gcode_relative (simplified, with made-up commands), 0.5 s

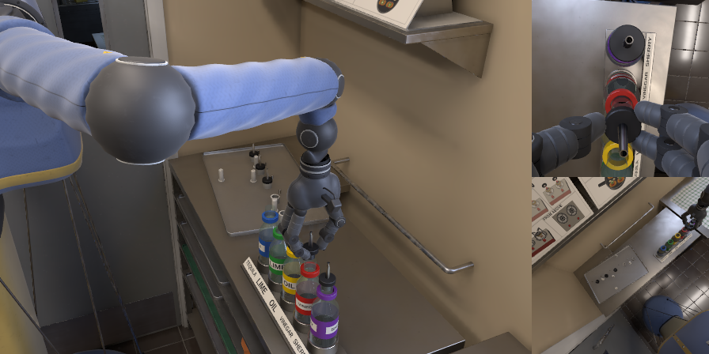R 595 -532 240, 0 0 -100, -100 -4 0, 23, tips 0 -24 176, 15 22 178, -15 22 178. Base. Camera 197 -1327 919, 30 81 -50, 94 -35 0

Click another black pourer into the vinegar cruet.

G91 G1 X0.0 Y-0.4 Z-11.8 A0.0 B0.0 C0.0 S8.5
